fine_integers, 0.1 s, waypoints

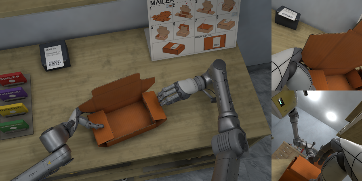R 608 -283 96, -14 80 -58, -10 57 81, 44, tips 14 20 134, 25 81 135, 6 81 135, -11 82 131. L 611 2 75, -6 -85 -52, -95 -11 29, 73, tips 11 -6 134, 25 -95 135, 6 -95 135, -11 -95 131. Base. Camera 162 -68 1298, 40 -8 -91, -20 -98 0
60778,-28330,9627,2387,-27178,-13986,4432,1361,2040,13412,2480,8084,13539,633,8099,13542,-1091,8171,13099,61136,200,7527,17480,-13238,6752,7281,1127,-574,13365,2478,-9455,13529,644,-9495,13544,-1089,-9536,13122,0,0,0

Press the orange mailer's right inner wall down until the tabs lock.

60684,-28190,8851,2398,-27199,-13810,4422,1326,2047,13409,2480,8107,13525,633,8139,13538,-1091,8218,13100,60998,203,7111,17611,-13268,6898,6969,1225,-964,13365,2474,-9447,13527,641,-9488,13549,-1152,-9480,13131,-5,40,-1
